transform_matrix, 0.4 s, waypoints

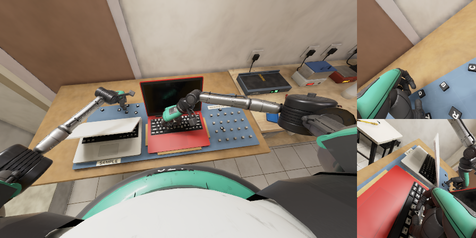R 389 -6 896, 1 0 -100, 1 100 0, 5, tips 18 33 106, 19 60 108, 7 44 65, -10 41 58, -22 41 52. L 574 258 878, 0 0 -100, -99 -11 0, 15, tips 17 -26 106, 17 -68 107, 6 -44 74, -10 -40 66, -21 -39 59. Base. Head -7 58. Camera 71 -7 1465, 53 -6 -85, -11 -99 0
right matrix: -1.000 0.010 0.008 0.389 0.010 1.000 -0.004 -0.006 -0.008 -0.004 -1.000 0.896; gripper: 0.005; thumb: 0.018 0.033 0.106; index: 0.019 0.060 0.108; middle: 0.007 0.044 0.065; ring: -0.010 0.041 0.058; little: -0.022 0.041 0.052
left matrix: 0.106 -0.994 0.001 0.574 -0.994 -0.106 0.004 0.258 -0.004 -0.002 -1.000 0.878; gripper: 0.015; thumb: 0.017 -0.026 0.106; index: 0.017 -0.068 0.107; middle: 0.006 -0.044 0.074; ring: -0.010 -0.040 0.066; little: -0.021 -0.039 0.059
base: 0.000 0.000 0.000
head: -0.114 1.004

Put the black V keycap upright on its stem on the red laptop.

right matrix: -1.000 0.020 0.008 0.388 0.020 1.000 -0.004 -0.005 -0.008 -0.004 -1.000 0.884; gripper: 0.000; thumb: 0.018 0.036 0.104; index: 0.019 0.056 0.106; ring: -0.010 0.042 0.058; little: -0.021 0.041 0.053
left matrix: 0.115 -0.993 0.001 0.580 -0.993 -0.115 0.005 0.256 -0.005 -0.002 -1.000 0.859; thumb: 0.017 -0.025 0.106; middle: 0.006 -0.044 0.075
head: -0.113 1.003
